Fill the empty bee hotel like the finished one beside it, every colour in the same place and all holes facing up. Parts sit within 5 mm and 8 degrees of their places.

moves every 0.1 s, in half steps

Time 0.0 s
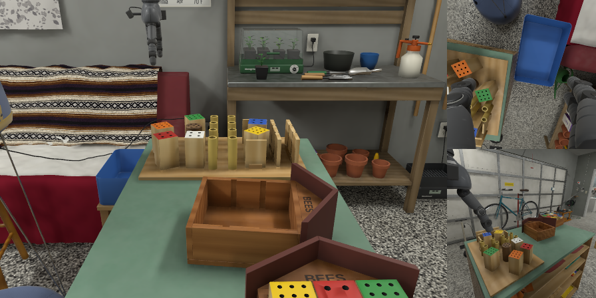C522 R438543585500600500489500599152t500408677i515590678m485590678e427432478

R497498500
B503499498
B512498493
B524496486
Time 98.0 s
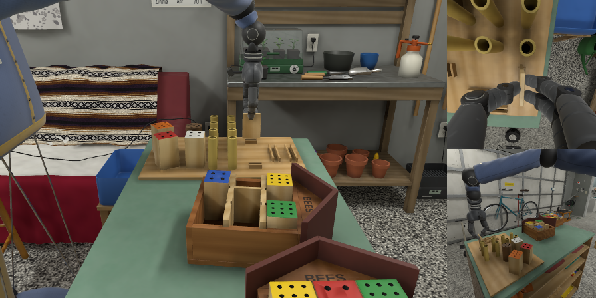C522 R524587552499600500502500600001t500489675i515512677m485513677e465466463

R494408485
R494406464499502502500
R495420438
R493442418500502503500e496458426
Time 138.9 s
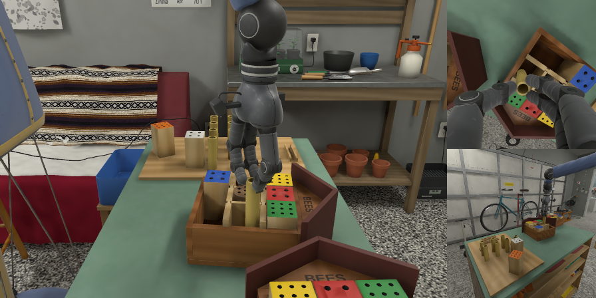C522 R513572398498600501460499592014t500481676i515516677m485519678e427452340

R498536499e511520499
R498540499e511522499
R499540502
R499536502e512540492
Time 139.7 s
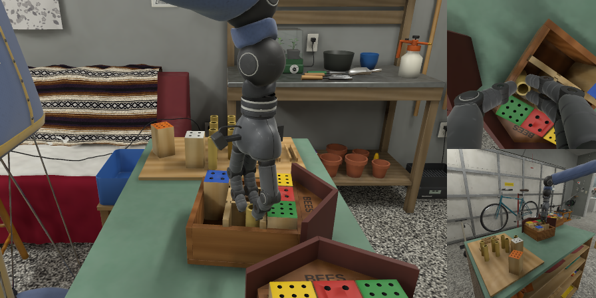C522 R513585398498600501460499592014t500481676i515516677m485519678e430462338

hold
hold
R499498502t500509497i500495499m500490497
Rt500503499i500498500m500496499
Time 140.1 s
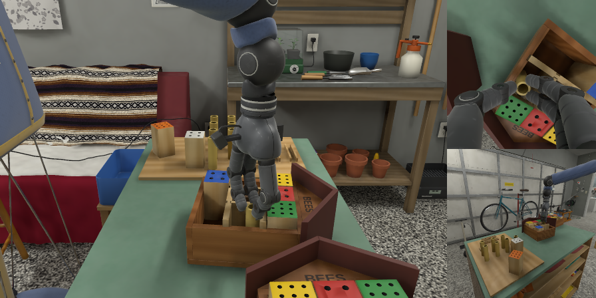C522 R513585398498600501460499592014t500481676i515516677m485519678e430462338

Rt500499500i500501500m500501500
Rt500498500i500502500m500502500
Rt500497500i500504500m500503500
Rt500496500i500504500m500504500
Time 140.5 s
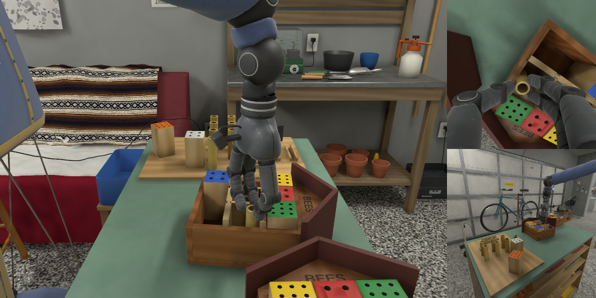C522 R513585398498600501460499592020t500478676i515518678m485522678e430462338

Rt500494500i500508500m500505500
Rt500496500
Ri500505500
Rt500499500
R497494503
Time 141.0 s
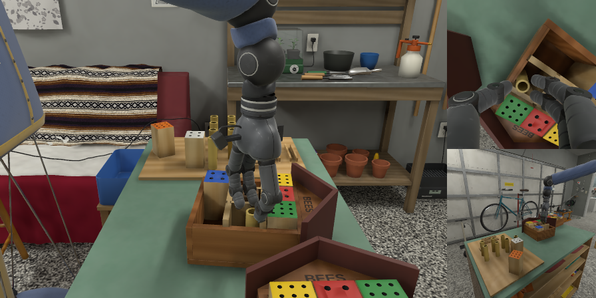C522 R513585398498600501460499592031t500473676i515526678m485526678e430462338

R497486503
R497474503
R497456516
R496444533
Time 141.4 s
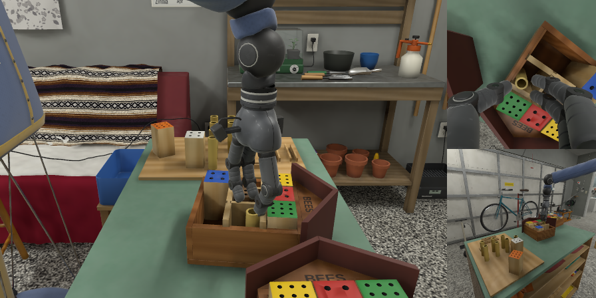C522 R513580399498600501460498592032t500472676i515526678m485526678e429460338

R494452566
R493470596e534482547
R491488610e542486556
R490494614e543494557
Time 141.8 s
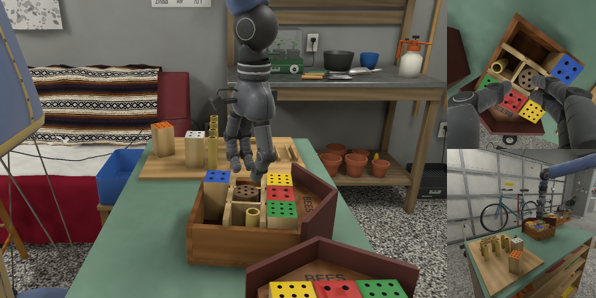C522 R512573417498600500460499592032t500472676i515526678m485526678e435455348

R490498612e545500559
R491496610e545500561
R490496612e543500564
R489498613e543502567
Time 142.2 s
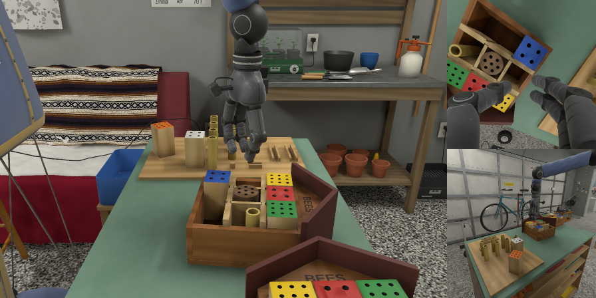C522 R511573441498600500460499592032t500472676i515526678m485526678e444454362

R490498612e542502572
R493496611500500497500
R491496613
R490496612
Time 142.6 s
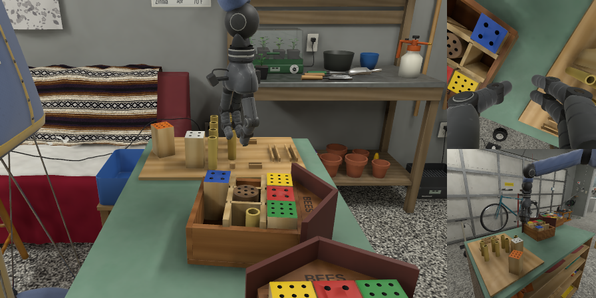C522 R509573465499600500460500592032t500472676i515526678m485527678e453453378

R490498612e534504584
R491498613e532502589
R490496612e529504590
R490498612e526508587
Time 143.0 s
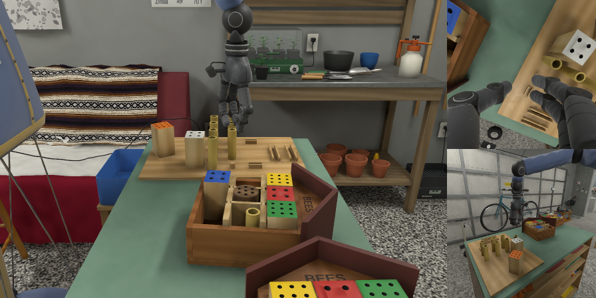C522 R508573489499600499460500592032t500472676i515526678m485527678e460453398

R490500612
R491506607
R493516593
R494524573
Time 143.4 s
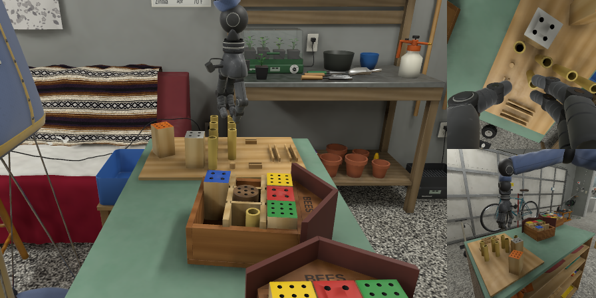C522 R507575512499600499460500592032t500472676i515526678m485527678e465456416

R495526543e512520542
R496522517
R499510504
R497502500
